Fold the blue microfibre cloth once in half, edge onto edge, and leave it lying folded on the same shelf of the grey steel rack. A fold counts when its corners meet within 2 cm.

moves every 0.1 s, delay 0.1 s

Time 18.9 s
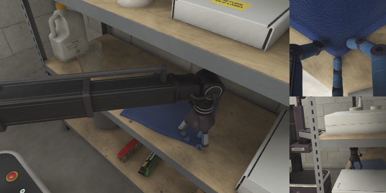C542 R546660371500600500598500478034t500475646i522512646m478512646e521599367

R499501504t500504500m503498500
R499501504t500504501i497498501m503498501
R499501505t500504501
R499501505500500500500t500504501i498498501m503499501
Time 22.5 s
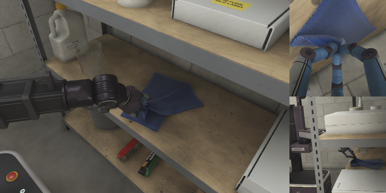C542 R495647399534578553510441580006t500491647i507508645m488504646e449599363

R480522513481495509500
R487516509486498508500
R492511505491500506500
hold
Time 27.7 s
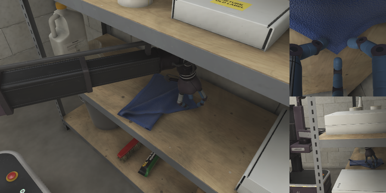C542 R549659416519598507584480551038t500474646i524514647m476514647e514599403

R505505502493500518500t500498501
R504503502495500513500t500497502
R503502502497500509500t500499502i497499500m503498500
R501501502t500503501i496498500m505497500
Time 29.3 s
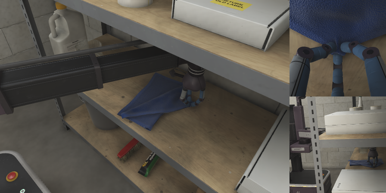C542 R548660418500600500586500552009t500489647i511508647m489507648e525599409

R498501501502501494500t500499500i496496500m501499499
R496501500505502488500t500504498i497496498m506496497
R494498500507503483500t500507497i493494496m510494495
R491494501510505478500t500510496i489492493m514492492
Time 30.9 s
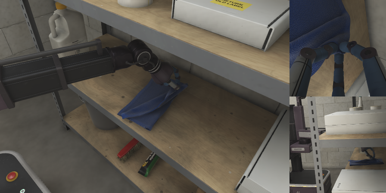C542 R531645430559575529579451464005t500491647i511506647m492508647e472599401

R475496527524524509500
R473501530522523512500
R472506533519521515500m512490492
R472513536512516518500
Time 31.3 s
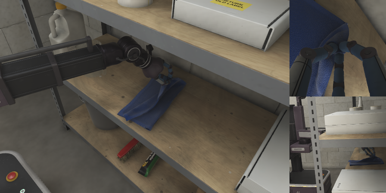C542 R522645440558574533570474434005t500491647i511505647m492508647e464599407

R473519536505510519500
R479521532498505519500
R484520525494502518500
R491516516493501514500
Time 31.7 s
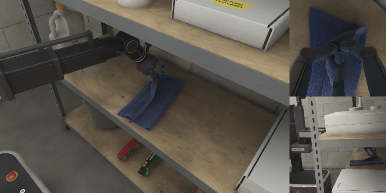C542 R514651450545584529567490427005t500491647i511505647m493508647e466599418

R495511510495500510500
hold
hold
R499501500499500501500
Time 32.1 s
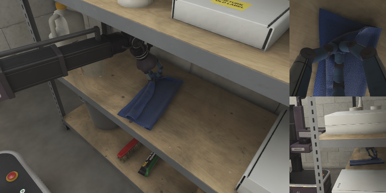C542 R513654453537589525568492427005t500491647i511505647m493508647e469599423

hold
R500500500
hold
R501498500501500498500
R502495499503499496500
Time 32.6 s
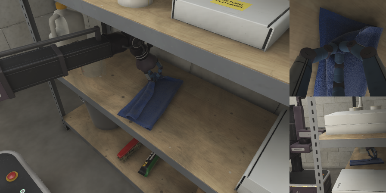C542 R512654453537589525568492427005t500491647i511505647m493508647e469599423

R505489496505499491500
R508482492508499485500
R511474488511499480500
R513468484512500477500
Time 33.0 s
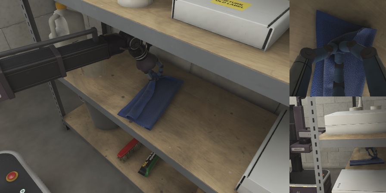C542 R515650451546583530568489427005t500491647i511505647m493508647e464599418

R515465480512500477500
R517463477510501477500
R518465475509502479500
R518468475507502481500
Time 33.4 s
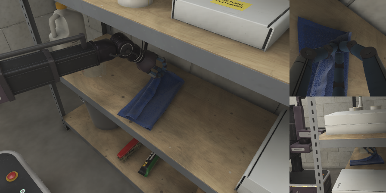C542 R521637444567562540563481425005t500491647i511505647m493508647e458599407

R516474478505502485500
R512482484503501489500
R505490493
R497498502501500499500
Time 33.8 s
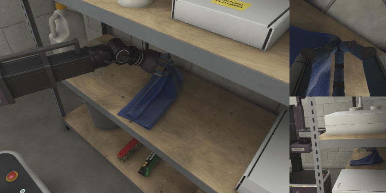C542 R525630439575551542559476423005t500491647i511505647m493508647e457599401

R488507512500499504500
R479516522498498510500
R474525529496498515500
R473533531493498520500
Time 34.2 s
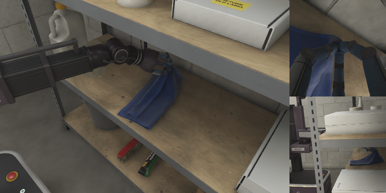C542 R521633443572555543561478424005t500491647i511505647m493508647e455599405

R477539529490499523500
R482541525487499526500
R488538520486499525500
R493532515487499523500
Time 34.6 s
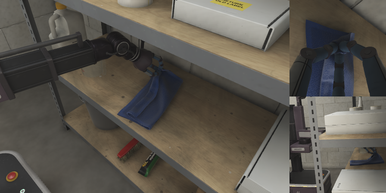C542 R513646452555575536567486427005t500491647i511505647m493508647e460599417

R497523510490499518500
R499515506492500513500
R500509503
R500504501497500504500
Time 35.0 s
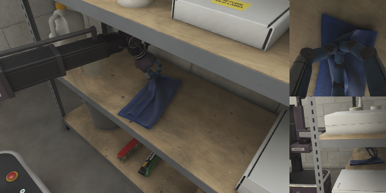C542 R512653455539588527569491428005t500491647i511505647m493508647e468599424

R500502500
hold
hold
hold
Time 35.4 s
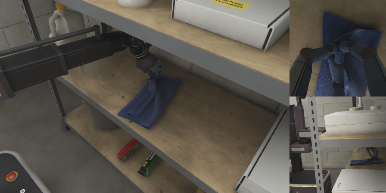C542 R512654455537590525570492429005t500491647i511505647m493508647e468599425

Rt500508495i489495494m510491493
Rt500501497i496499497m502495496
Rt500493499i503503499m494500499
Rt500491500i505505500m491502500
Rt500491501i506506501m491503500
hold
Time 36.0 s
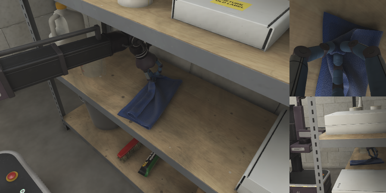C542 R512654455537590525570492429020t500481647i516509646m484509646e468599425

Rt500498500m498501500
Ri501500500
R500500502t500501500i499500500
R499500504
R497500509501500500500
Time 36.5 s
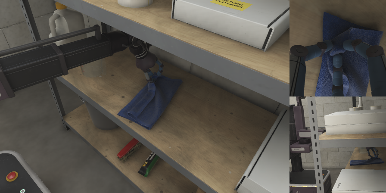C542 R512654455537590525570492429022t500481647i517510647m483510646e469599425

R495500514
R493499521502500500500
R491497528504500498500
R491493528506500495500
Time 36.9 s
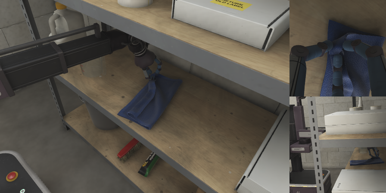C542 R510654461537589527570493429022t500481647i516510647m483510646e467599430

R491488524509499491500
R493485516509499490500
R496486508508499491500
R498490503506500494500
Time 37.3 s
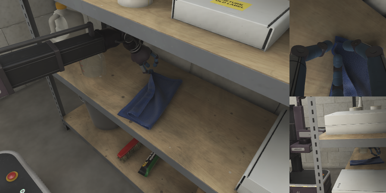C542 R507650468545582535569493428022t500481647i516510647m483510646e460599431

hold
hold
hold
hold
R502498496502499500500t500494500i505502500m495503500
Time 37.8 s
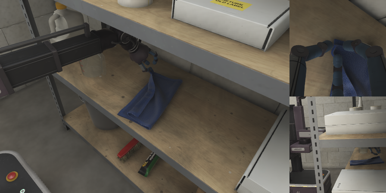C542 R507648468547580538569493428022t500481647i516510647m483510646e459599429

R504496490504498500500t500489500i510505500m491505500
R507494480509495502500t500484500i514508500m486508500
R510492471512493504500i512507500
R511492465515490508500
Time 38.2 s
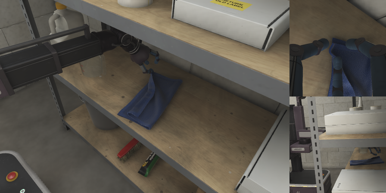C542 R509647465545578544571498430045t500468647i526515647m474515646e461599421

R511493462515489511500
R510495461513488515500
R509496461511487517500
R508497461509486520500
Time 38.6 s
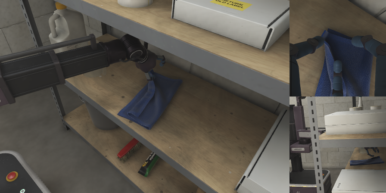C542 R512645453529574560578518440056t500464647i531518647m469518646e473599402

R507498462507485522500
R506500462503484525500
R505501463499484526500
R504503464494483526500
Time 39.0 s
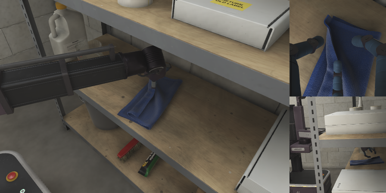C542 R513644441500574568579541455056t500464647i532518647m469518646e492599389

R502505464489483526500
R500508465483483524500
R497510465478483520500
R493515468475486511500
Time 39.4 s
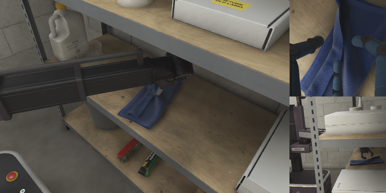C542 R513646428467576555573558464056t500464647i532518647m469518646e511599388

R489520472474489502500
R486522483477493492500
R485522493482497487500
R487517500488499487500
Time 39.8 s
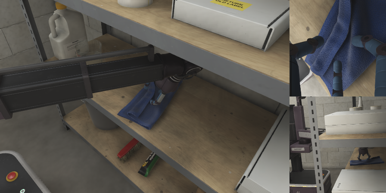C542 R509653419460587528576549457056t500464647i532518647m469518646e508599395

R490511502492500490500
R495506501496500494500
hold
hold
